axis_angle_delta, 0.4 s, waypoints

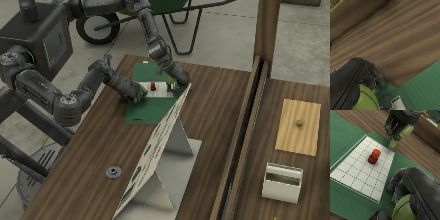R 417 -6 -3, 2 15 -99, 98 20 5, 25, tips 16 20 106, 16 77 107, 6 44 74, -10 40 66, -21 39 60. L 588 67 3, -13 -3 -99, -97 -20 13, 11, tips 17 -28 106, 18 -63 109, 6 -44 75, -10 -40 66, -22 -39 60. Base. Camera 1008 -1416 1248, -23 72 -65, 96 28 -4

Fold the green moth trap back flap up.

right position: -0.7 -0.2 -0.4; rotation: -0.94 0.34 -0.07 0.1; gripper: 2.5; thumb: 0.0 0.1 -0.1; index: 0.0 -0.1 0.0; middle: 0.0 0.0 0.0; ring: 0.0 0.0 0.0; little: 0.0 0.0 0.1
left position: 1.2 0.3 -0.4; rotation: 0.97 -0.17 -0.19 0.1; gripper: 1.4; thumb: 0.0 0.0 0.0; index: -0.1 -0.6 0.1; middle: 0.0 0.0 0.0; ring: -0.1 0.0 0.0; little: 0.1 0.0 0.0
base: 0.0 0.0 0.0
